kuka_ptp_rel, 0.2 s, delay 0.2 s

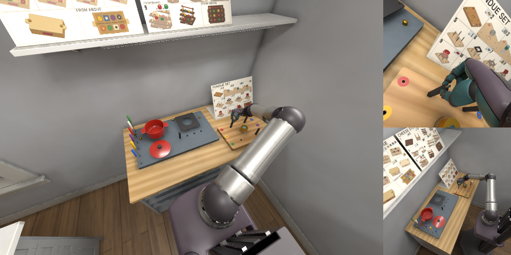R joints 71 65 32 69 8 27 -63, 527 -456 114, 4 0 -100, 100 -9 4, 0, tips 15 36 124, 18 57 125, 7 45 63, -9 38 58, -22 42 51. Torso joints 810. Base. Camera 14 120 832, 60 -26 -76, -39 -92 0

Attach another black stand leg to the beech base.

PTP_REL {A1 0.27, A2 0.54, A3 0.35, A4 0.26, A5 -0.05, A6 -0.80, A7 -0.56}
GRIP(0.3)
